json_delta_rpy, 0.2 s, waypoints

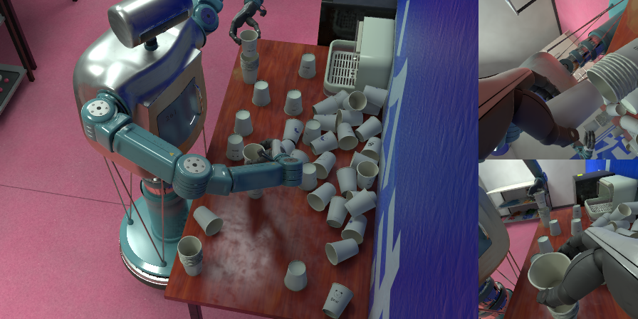R 393 34 208, -76 -8 -64, -5 100 -6, 58, tips 15 8 125, 21 81 125, 4 81 126. L 88 497 203, 74 -64 -21, 67 74 10, 57, tips 16 -11 124, 21 -84 125, 4 -83 125. Base. Camera 977 -943 1614, -34 52 -78, 85 52 -3

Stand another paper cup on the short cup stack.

{"right": {"position": {"x": -0.1, "y": -0.3, "z": 0.0}, "rotation": {"roll": 0.1, "pitch": -0.2, "yaw": 0.0}, "grip": 0.57, "thumb": {"thumb_x": 0.0, "thumb_y": 1.2, "thumb_z": 0.1}, "index": {"index_x": 0.0, "index_y": -0.9, "index_z": -0.1}, "middle": {"middle_x": 0.0, "middle_y": 0.0, "middle_z": -0.1}}, "left": {"position": {"x": 0.0, "y": -0.5, "z": -0.8}, "rotation": {"roll": 0.2, "pitch": 0.1, "yaw": 0.0}, "grip": 0.56, "thumb": {"thumb_x": -0.1, "thumb_y": -1.6, "thumb_z": -0.1}, "index": {"index_x": 0.0, "index_y": 1.5, "index_z": -0.1}, "middle": {"middle_x": 0.0, "middle_y": 0.9, "middle_z": -0.2}}, "base": {"forward": -0.1, "left": 0.0, "turn_left": 0.0}}
